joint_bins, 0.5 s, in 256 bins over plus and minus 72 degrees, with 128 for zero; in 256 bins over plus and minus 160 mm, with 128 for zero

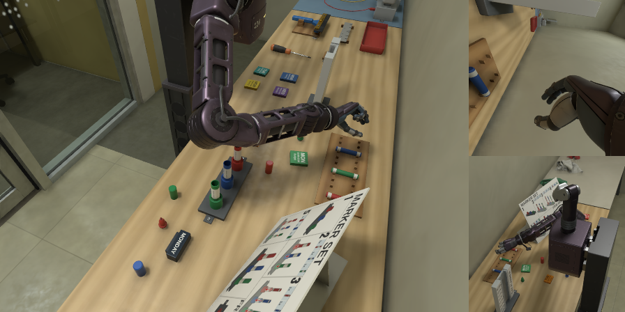R joints 29 58 -65 116 -38 -12 37, 478 -100 157, 85 13 -51, 6 94 33, 32, tips 12 17 104, 20 61 105, 5 61 105, -9 34 55, -18 32 50. Torso joints 728. Base. Camera 386 -820 695, -26 64 -73, 92 39 2

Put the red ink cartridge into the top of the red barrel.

183 128 77 103 159 160 138 101 128 128 128 128 128 128 128 128 128 128 128 128 128 128 128 128 128 128 128
